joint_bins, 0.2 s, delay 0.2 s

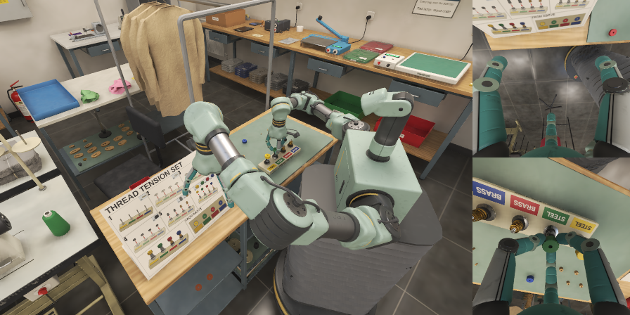R joints 77 62 -61 132 -134 136 152, 357 -286 895, 0 0 -100, 68 73 0, 21, tips 0 -19 146, 16 9 146, -16 9 146. L joints 129 32 -103 78 -108 133 -98, 503 215 1125, 0 0 -100, -9 -100 0, 142, tips 0 82 147, 71 -41 147, -71 -41 147. Torso joints 252. Base. Camera 306 666 1664, 20 -73 -66, -97 -24 -3

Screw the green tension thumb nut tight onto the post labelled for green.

134 129 121 128 133 121 90 40 128 121 130 134 132 130 123 133 130 128 128 128 128 128 128 128 255 128 128 128 128 128 128 128 128 128 128 128 128 128
